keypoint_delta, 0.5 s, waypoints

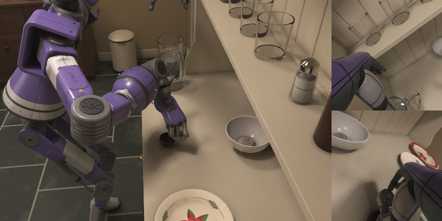R 8 692 750, 1 100 0, 50 -1 -86, 20, tips 17 23 107, 17 70 108, 6 45 62, -10 43 56. L -5 378 1057, 0 100 0, -100 0 -8, 96, tips 15 12 123, 21 -106 124, 4 -106 125, -13 -107 122. Camera 743, -2 62 79, 100 4 0

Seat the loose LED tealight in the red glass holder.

R470503520505500487489501512t500505498i501493498m500500500r500499501 L500500500
